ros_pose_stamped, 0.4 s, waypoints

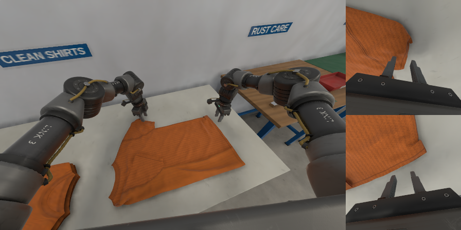R 615 -357 58, -2 -1 -100, 100 4 -2, 38. L 668 125 57, 1 -9 -100, 95 -32 4, 38. Base. Head -6 48. Camera 129 -9 659, 67 -7 -74, -10 -99 0
right_pose: {position: {x: 0.6149, y: -0.3567, z: 0.0575}, orientation: {x: -0.692, y: -0.722, z: 0.010, w: 0.007}}
right_gripper: {position: 0.0380}
left_pose: {position: {x: 0.6676, y: 0.1249, z: 0.0573}, orientation: {x: 0.813, y: 0.580, z: -0.024, w: 0.040}}
left_gripper: {position: 0.0385}
base: {forward: 0.0000, left: 0.0000, turn_left: 0.000}
head: {pan: -0.103, tilt: 0.837}

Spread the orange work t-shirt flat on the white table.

right_pose: {position: {x: 0.6644, y: -0.2927, z: 0.0505}, orientation: {x: -0.660, y: -0.751, z: 0.002, w: 0.001}}
left_pose: {position: {x: 0.6868, y: 0.1785, z: 0.0506}, orientation: {x: 0.787, y: 0.612, z: -0.061, w: 0.048}}
base: {forward: 0.0002, left: 0.0000, turn_left: 0.000}
head: {pan: -0.103, tilt: 0.836}
